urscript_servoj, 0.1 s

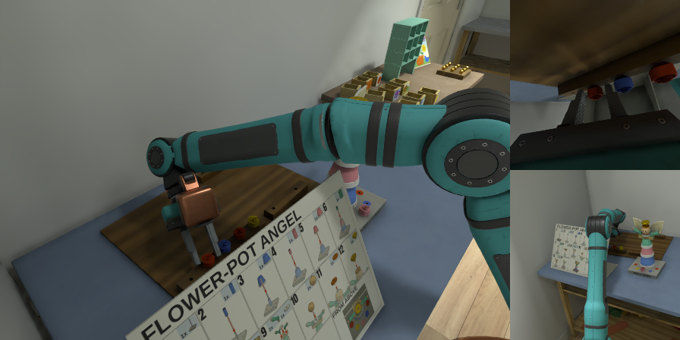R joints -22 31 82 29 109 -144, 702 371 49, -74 19 -64, -25 -97 0, 34. Base. Camera 309 607 586, 59 -56 -58, -68 -73 1
servoj([-0.3868, 0.5384, 1.4267, 0.5029, 1.8955, -2.5205])
rq_move(175)
set_base([0.000, 0.000, 0.0000])

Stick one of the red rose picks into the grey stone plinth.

servoj([-0.3872, 0.5387, 1.4276, 0.5029, 1.8957, -2.5199])
rq_move(189)
set_base([0.000, 0.000, 0.0001])
